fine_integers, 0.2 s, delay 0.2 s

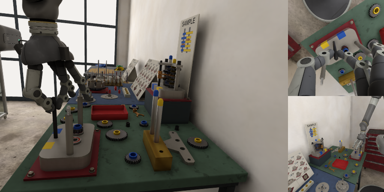R 304 -209 146, 6 6 -100, 68 73 9, 4, tips 0 -16 175, 30 97 176, 0 11 177, -30 97 176. Base. Camera 356 -711 300, 37 89 -25, 93 -37 8
30357,-20931,14636,11418,28858,1262,374,0,-1613,17470,3034,9716,17574,0,1090,17719,-3034,9706,17583,0,0,0

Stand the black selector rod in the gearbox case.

30384,-20959,14825,11424,28865,1261,1152,0,-2097,17417,3034,9678,17592,0,1537,17691,-3034,9669,17600,-1,-1,0
